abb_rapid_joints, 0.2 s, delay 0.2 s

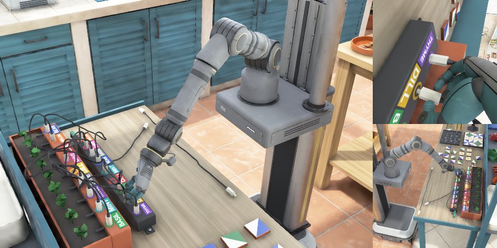R joints -24 53 -9 88 -16 -18 -40, 655 168 54, 65 -33 -68, 45 89 -1, 10, tips 14 24 91, 15 56 92, 5 36 63. Torso joints 574. Base. Camera 954 983 841, -44 -72 -54, -85 52 0
MoveAbsJ [-23.8,52.7,-9.2,87.7,-16.4,-17.7,-39.6], vmax, fine, tool0;
g_MoveTo 9.7;
Set_thumb [14.5,23.9,90.8];
Set_index [14.7,55.9,91.5];
Set_middle [4.7,36.4,63.2];
Set_torso [574.4];
Set_base [0.0,0.0,0.0];

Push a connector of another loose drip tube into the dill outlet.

MoveAbsJ [-23.4,50.0,-8.7,89.0,-17.4,-16.4,-39.3], vmax, fine, tool0;
g_MoveTo 9.4;
Set_thumb [14.2,24.4,90.9];
Set_index [14.3,56.9,91.6];
Set_middle [4.7,36.7,65.3];
Set_base [0.1,0.1,0.0];
